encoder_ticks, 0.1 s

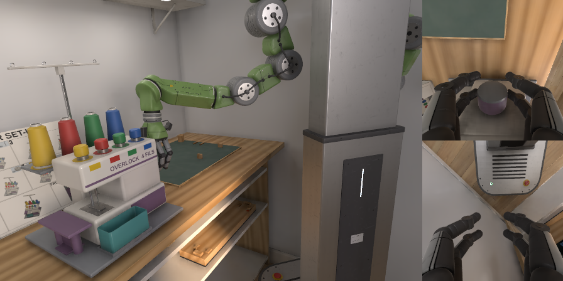R joints -28 -61 71 50 20 -71 -42, 229 -118 687, 0 0 -100, 0 100 0, 40, tips 18 -28 146, 18 28 147, -18 28 147, -18 -28 147. L joints 90 -23 75 50 38 -122 -5, 62 613 911, -7 7 -100, -72 -69 0, 44, tips 18 30 147, 18 -29 147, -18 -32 147, -18 32 147. Torso joints 774. Base. Camera -843 602 1236, 94 -20 -27, -22 -97 -7
1728,1358,2861,2614,2272,1237,1568,40,18,-28,146,18,28,147,-18,28,147,-18,-28,147,3074,1790,2902,2618,2480,665,1988,44,18,30,147,18,-29,147,-18,-32,147,-18,32,147,774,0,0,2048

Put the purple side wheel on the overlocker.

1729,1359,2861,2614,2272,1238,1568,40,18,-28,146,18,28,147,-18,28,147,-18,-28,147,3085,1815,2890,2604,2477,669,1975,44,18,30,147,18,-30,147,-18,-3,138,-18,2,138,774,0,0,2048
